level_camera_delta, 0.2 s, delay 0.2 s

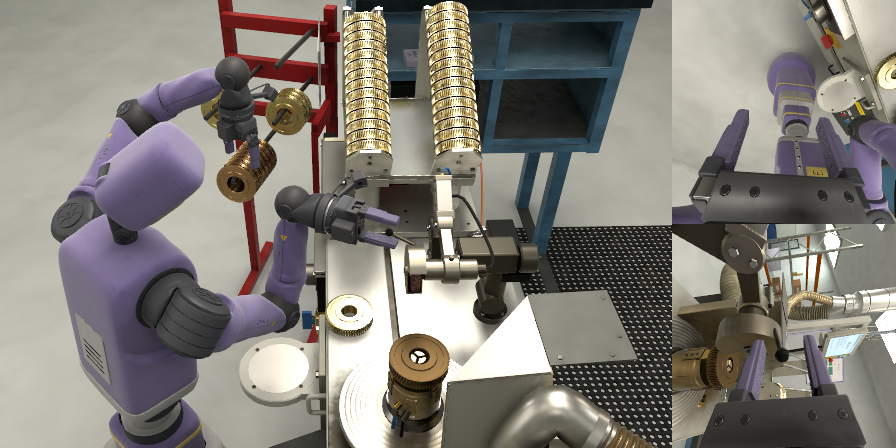R 84 718 827, 91 0 -41, 0 -100 0, 38. L -195 765 1118, 0 100 0, 72 0 -70, 68. Camera 1027, -1 65 76, 100 1 0

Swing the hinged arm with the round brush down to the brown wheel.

R500500500500500500462 L501500500
